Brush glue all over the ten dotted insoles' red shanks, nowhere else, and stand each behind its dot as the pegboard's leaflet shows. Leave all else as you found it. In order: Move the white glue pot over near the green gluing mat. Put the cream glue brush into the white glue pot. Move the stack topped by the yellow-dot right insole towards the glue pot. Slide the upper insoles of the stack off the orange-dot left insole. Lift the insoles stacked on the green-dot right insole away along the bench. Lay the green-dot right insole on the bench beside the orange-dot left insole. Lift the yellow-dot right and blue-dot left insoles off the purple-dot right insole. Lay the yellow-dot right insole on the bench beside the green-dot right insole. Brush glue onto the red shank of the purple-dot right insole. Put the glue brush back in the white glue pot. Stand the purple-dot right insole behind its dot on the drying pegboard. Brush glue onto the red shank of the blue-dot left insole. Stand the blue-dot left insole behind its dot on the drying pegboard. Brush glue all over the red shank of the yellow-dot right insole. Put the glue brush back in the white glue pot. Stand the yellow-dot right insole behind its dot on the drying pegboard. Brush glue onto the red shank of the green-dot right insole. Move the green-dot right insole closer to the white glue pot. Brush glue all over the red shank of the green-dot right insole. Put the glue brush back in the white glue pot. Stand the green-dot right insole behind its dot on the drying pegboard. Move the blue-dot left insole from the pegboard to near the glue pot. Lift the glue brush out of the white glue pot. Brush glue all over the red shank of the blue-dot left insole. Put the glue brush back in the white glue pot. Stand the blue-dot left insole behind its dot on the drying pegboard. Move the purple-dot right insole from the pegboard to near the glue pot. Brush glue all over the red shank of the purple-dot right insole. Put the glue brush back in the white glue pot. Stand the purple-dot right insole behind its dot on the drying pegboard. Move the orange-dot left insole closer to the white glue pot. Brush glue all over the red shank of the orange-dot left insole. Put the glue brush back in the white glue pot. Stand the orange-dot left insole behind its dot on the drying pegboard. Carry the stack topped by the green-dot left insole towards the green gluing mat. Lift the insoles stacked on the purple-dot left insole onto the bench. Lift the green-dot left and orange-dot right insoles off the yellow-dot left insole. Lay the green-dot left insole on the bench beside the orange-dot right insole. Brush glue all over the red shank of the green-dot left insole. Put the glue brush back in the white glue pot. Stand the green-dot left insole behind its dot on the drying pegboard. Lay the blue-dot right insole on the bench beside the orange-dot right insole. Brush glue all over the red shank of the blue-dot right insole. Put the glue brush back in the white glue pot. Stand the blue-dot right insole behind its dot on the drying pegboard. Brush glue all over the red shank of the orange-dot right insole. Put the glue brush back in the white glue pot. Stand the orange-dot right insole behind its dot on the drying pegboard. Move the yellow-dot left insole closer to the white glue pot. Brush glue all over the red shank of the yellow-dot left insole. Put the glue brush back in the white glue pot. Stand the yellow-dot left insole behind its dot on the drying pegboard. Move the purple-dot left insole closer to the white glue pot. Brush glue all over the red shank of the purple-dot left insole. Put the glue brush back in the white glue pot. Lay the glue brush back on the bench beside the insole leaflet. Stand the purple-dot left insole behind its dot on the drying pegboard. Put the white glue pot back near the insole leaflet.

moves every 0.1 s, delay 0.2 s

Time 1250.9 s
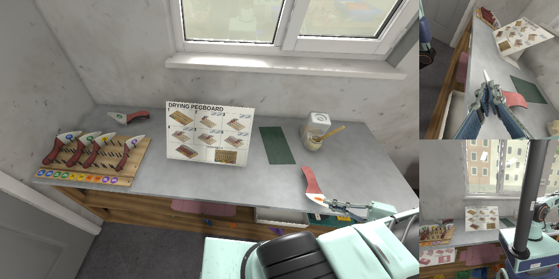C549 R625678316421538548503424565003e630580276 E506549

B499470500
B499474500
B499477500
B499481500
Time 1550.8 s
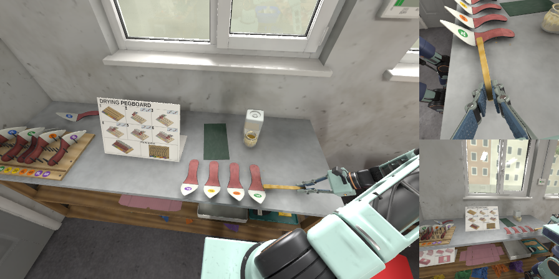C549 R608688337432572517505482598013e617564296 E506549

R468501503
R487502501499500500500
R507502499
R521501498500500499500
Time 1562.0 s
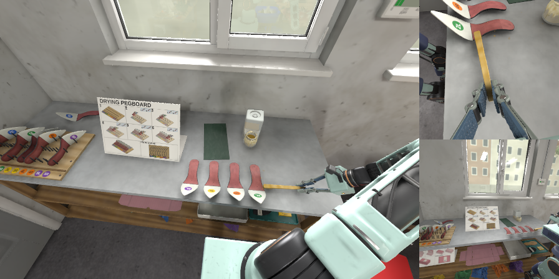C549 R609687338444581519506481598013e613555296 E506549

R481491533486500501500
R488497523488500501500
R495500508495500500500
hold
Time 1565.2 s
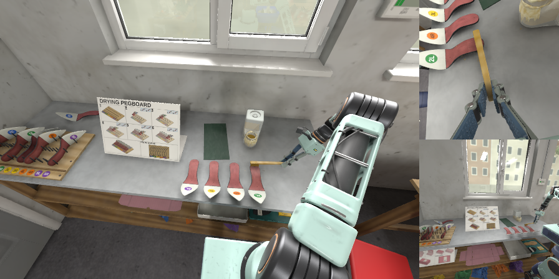C549 R597684367447584487506519598013e593570325 E506549

R500503500
R501505513497499500500
R502505518497500499500
R503505520498500499500
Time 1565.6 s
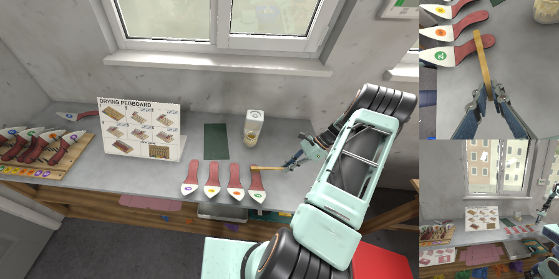C549 R597684361447584486505519598013e593563322 E506549

R503505520498500499500
R503505519500500499500
R502503516502500499500
R500496501503500500500
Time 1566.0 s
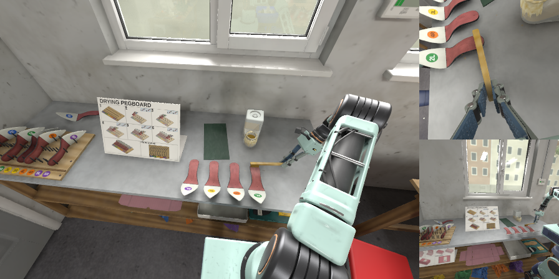C549 R598686370448584483505523597013e592572327 E506549

R497490483503500500500
R496490468
R496493464501500500500
R498499480
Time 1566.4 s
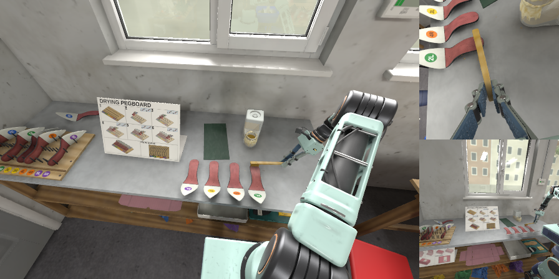C549 R597684367449585486505519598013e592569326 E506549

R500503500499500500500
R501506513497499500500
R502505518497499499500
R503504519497500499500
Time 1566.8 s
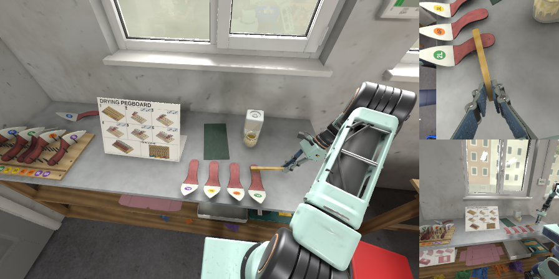C549 R597684361449585486506519598013e592562322 E506549

R502504519
R502505519
R503503517502500499500
R500497501503500499500
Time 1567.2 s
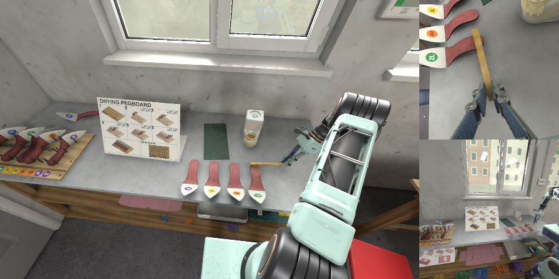C549 R598686370450585482505523597013e591571327 E506549

R497490482503500499500
R496489468503501500500
R496494464
R497500479
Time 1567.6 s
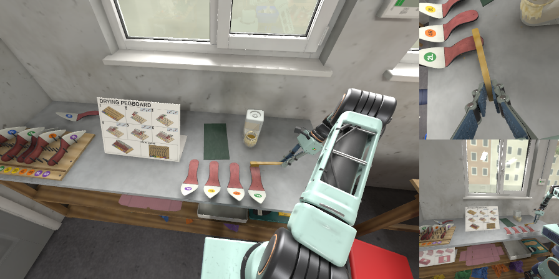C549 R597684367451586486505519598013e591568326 E506549

R500503500498499500500
R501505513497499499500
R502505519497499499500
R503504520497500499500
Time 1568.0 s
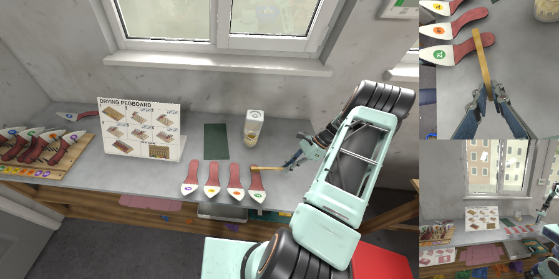C549 R597684361450586486505520598013e591561323 E506549

R503504519
R503505519
R502504517502500499500
R499496498503500499500
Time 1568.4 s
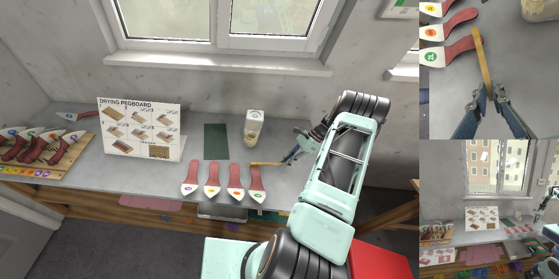C549 R598685369452586482505523597013e590569327 E506549

R497488478503500500500
R498489480502500500500
R499496493
hold
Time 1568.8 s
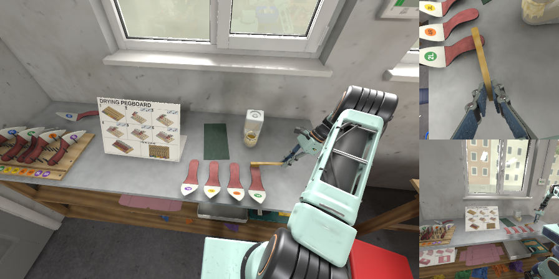C549 R598683367452587486506519598013e590566326 E506549

hold
hold
hold
R499499487
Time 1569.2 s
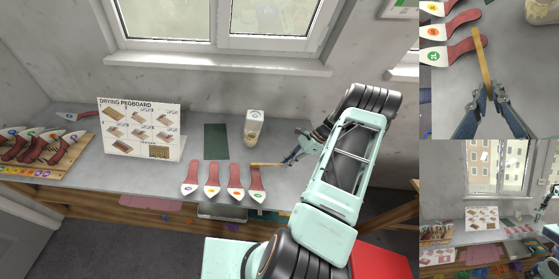C549 R597683366452587485505520598013e590564325 E506549

R497499477501500500500
R498501485
R499503500499500500500
R501505511497499500500
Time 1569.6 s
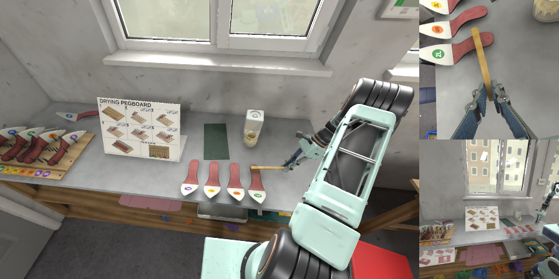C549 R597683361452587487506518598013e590560323 E506549

R502505517497499499500
R503504519498500499500
R503504520498500499500
R503504519500500499500
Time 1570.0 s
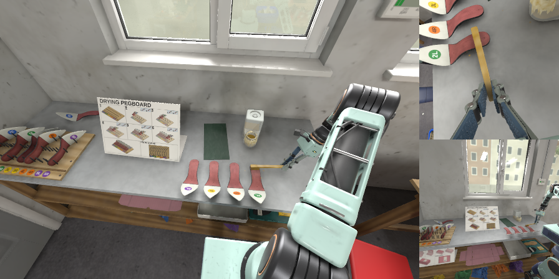C549 R597685366453587483505522597013e589564326 E506549

R502504516502500499500
R500497500503501500500
R497490482503501500500
R496489468
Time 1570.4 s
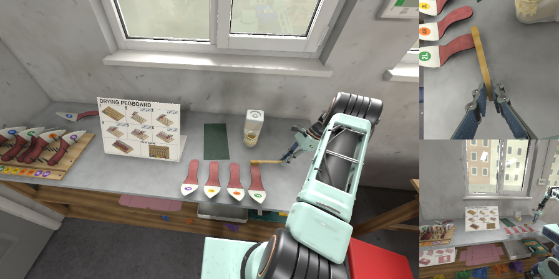C549 R598686373454587482505522597013e589571329 E506549

R495493464501499500500
R497499480500499500500
R500503500
R502506514497500500500
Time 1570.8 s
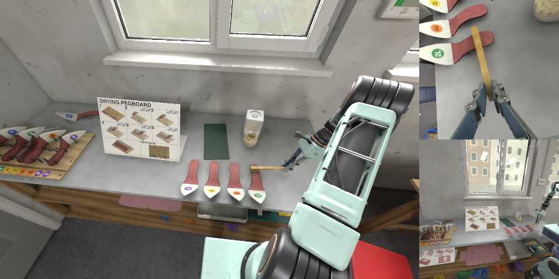C549 R596683360454588486506518598013e589558323 E506549

R502505519497500499500
R502504519497500499500
R503504519498500499500
R504505519500500499500
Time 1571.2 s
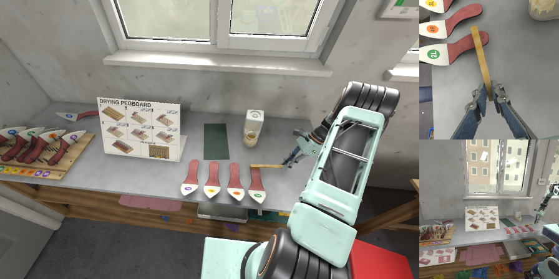C549 R597685366455588483505522597013e588563326 E506549

R503504516502500499500
R499497501503500500500
R497490482503500500500
R496489468503500500500
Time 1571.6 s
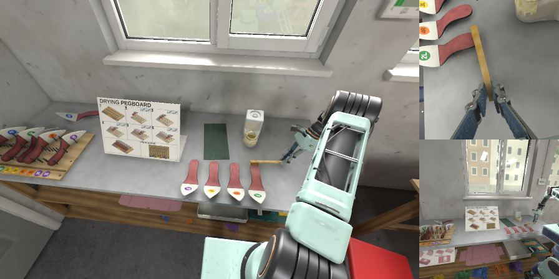C549 R598686372456588483505522597013e588570329 E506549

R496494464
R497500480
R499503500498499500500
R501505513497499499500
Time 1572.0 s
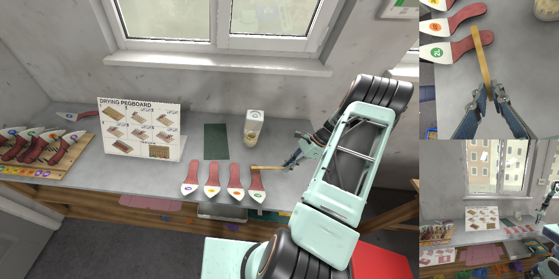C549 R597683361456589486506518598013e588558323 E506549

R503505519497500499500
R503504520498500499500
R503504519498500499500
R502504519500500499500
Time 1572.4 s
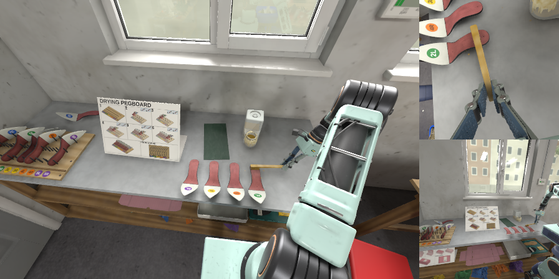C549 R597685366457588482505522597013e587562326 E506549

R502504517502500499500
R500497501503500500500
R497490482503500500500
R496489468503501500500
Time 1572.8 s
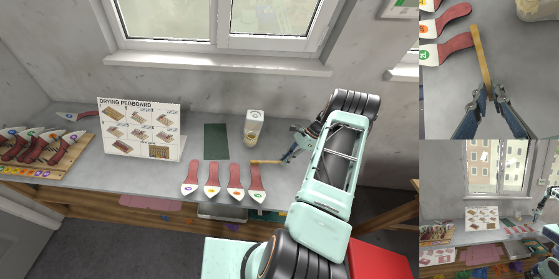C549 R598686373458589482505522597013e586569329 E506549

R496493464
R498499480
R500504500498499500500
R501506513497499499500
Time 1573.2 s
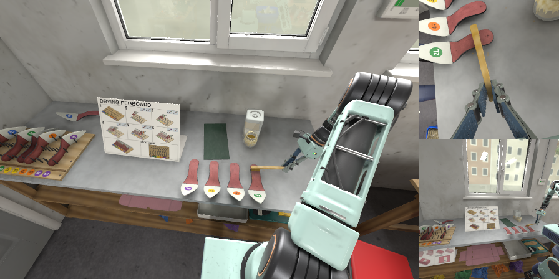C549 R597682360458590486506518598013e587557324 E506549

R502505518497499499500
R503504519498500499500
R502504520498500499500
R502505521500500499500
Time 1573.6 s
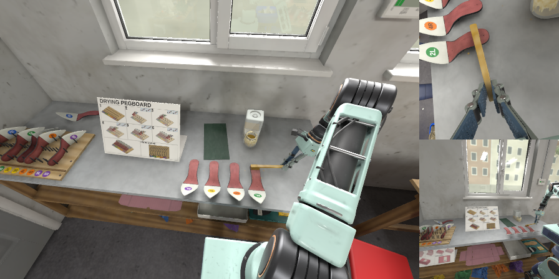C549 R597684366459589482505522597013e586561326 E506549

R503504517502500499500
R502494491503500500500
R501484464505500500500
R500485455514501499500
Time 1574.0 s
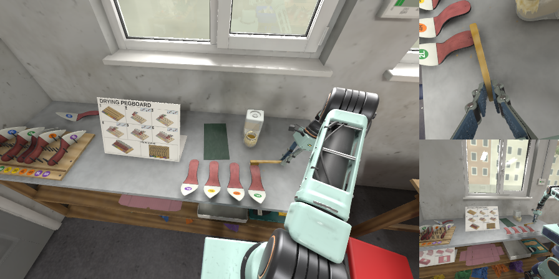C549 R598686372460590482505522597013e585569329 E506549

R499494458522500499500
R500498463523499499500e529461445
R500499477514500500500e522481463
R500499492505500500500
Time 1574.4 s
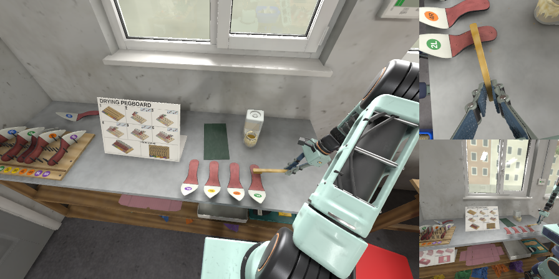C549 R598682356461592501506501600013e590547315 E506549

hold
hold
hold
hold
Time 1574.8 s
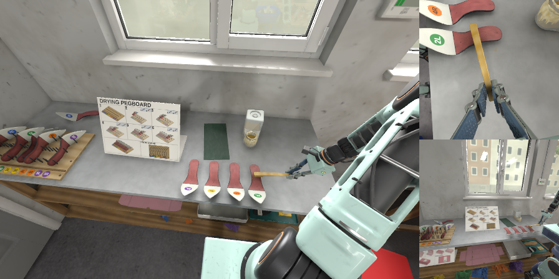C549 R598681351462591513505488599013e596542305 E506549

hold
R500492499
R499482502
R494473513499499497500
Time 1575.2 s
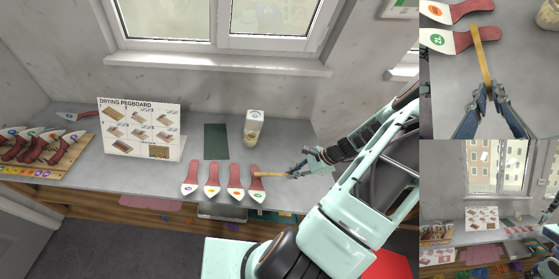C549 R598681350462591513505489599013e596542306 E506549

R488468525498498494500
R484466533497498492500
R484466535497498491500
R485467535498498491500
